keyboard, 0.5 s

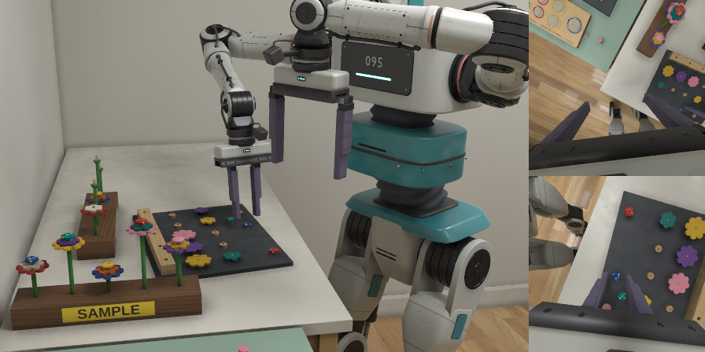R -37 552 1449, 7 99 -14, -90 0 -43, 41. L 79 321 1085, 0 100 0, -75 0 66, 128. Camera 602, 0 30 95, 100 -1 0

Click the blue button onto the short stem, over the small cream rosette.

R> a1 f21
